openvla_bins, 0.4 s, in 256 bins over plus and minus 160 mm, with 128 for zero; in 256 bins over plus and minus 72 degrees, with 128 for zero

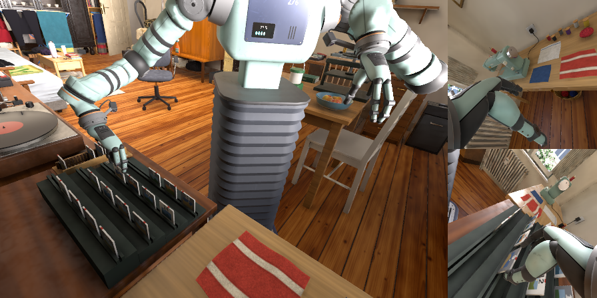R -293 43 611, -7 85 52, 77 38 -51, 34, tips 13 7 104, 13 71 105, 5 36 62. L 300 -89 488, -7 85 53, -13 -53 84, 81, tips 13 10 103, 18 -89 104, 3 -90 105. Base. Camera 1217, 7 -85 -52

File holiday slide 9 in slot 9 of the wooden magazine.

128 133 131 128 128 128 50 128 129 128 128 123 128 128 128 127 128 128 128 128 128 128 255 128 128 128 128 128 128 128 128 128 128 128 128
